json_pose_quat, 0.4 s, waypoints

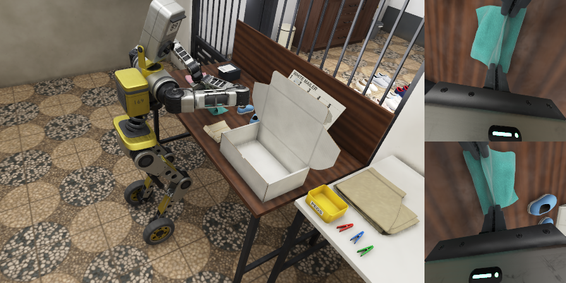R 411 -3 842, 39 15 -91, 92 -2 39, 2. L 414 103 840, 38 -16 -91, -92 2 -39, 3. Base. Camera -437 -1236 1824, 44 63 -64, 86 -51 8
{"right": {"position": [0.411, -0.003, 0.842], "rotation": [0.090, 0.687, 0.694, 0.195], "gripper": 0.002}, "left": {"position": [0.414, 0.103, 0.840], "rotation": [0.083, -0.672, 0.710, -0.194], "gripper": 0.003}, "base": [0.000, 0.000, 0.000]}

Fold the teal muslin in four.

{"right": {"position": [0.384, -0.003, 0.818], "rotation": [0.137, 0.672, 0.688, 0.239], "gripper": 0.000}, "left": {"position": [0.386, 0.104, 0.816], "rotation": [0.132, -0.657, 0.702, -0.242], "gripper": 0.000}}
